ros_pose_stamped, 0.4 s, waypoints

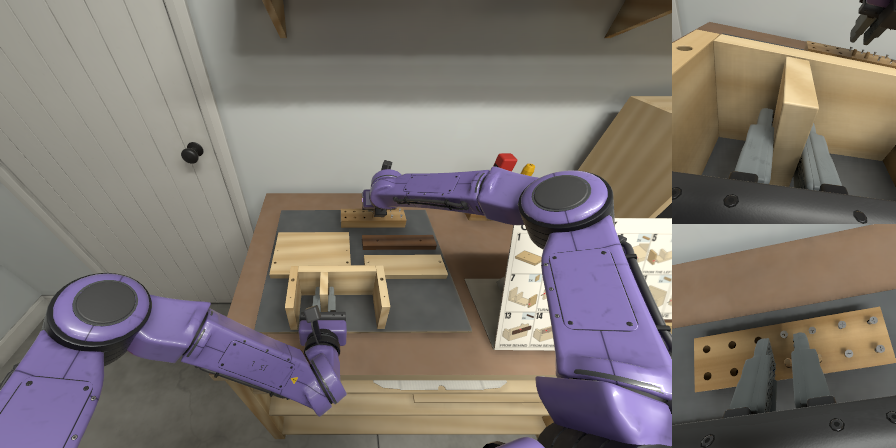R 725 -313 84, 62 -17 -77, -26 -97 0, 19. L 479 -91 55, 94 -26 -21, -26 -96 0, 22. Base. Head -15 43. Camera 131 -22 616, 70 -19 -68, -27 -96 0
right_pose: {position: {x: 0.7250, y: -0.3127, z: 0.0843}, orientation: {x: 0.932, y: -0.123, z: 0.337, w: 0.046}}
right_gripper: {position: 0.0190}
left_pose: {position: {x: 0.4788, y: -0.0907, z: 0.0549}, orientation: {x: 0.771, y: -0.103, z: 0.623, w: 0.084}}
left_gripper: {position: 0.0216}
base: {forward: 0.0000, left: 0.0000, turn_left: 0.000}
head: {pan: -0.270, tilt: 0.750}

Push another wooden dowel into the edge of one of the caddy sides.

right_pose: {position: {x: 0.7245, y: -0.3125, z: 0.0604}, orientation: {x: 0.932, y: -0.123, z: 0.337, w: 0.046}}
left_pose: {position: {x: 0.4783, y: -0.0906, z: 0.0553}, orientation: {x: 0.771, y: -0.102, z: 0.623, w: 0.085}}
left_gripper: {position: 0.0000}
